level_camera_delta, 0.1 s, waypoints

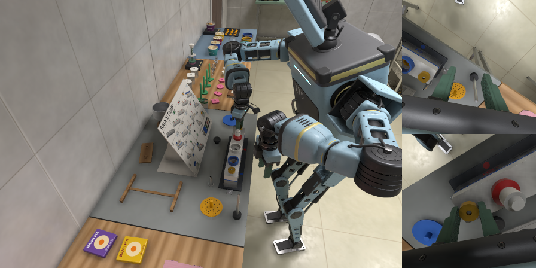R 168 815 1023, 1 100 1, -46 1 -89, 31. L 208 712 644, 1 100 0, 16 0 -99, 44. Base. Camera 916, -2 64 77, 100 3 0

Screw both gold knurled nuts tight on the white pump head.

R499501500500500500492 L471519528500465501500 B500500500
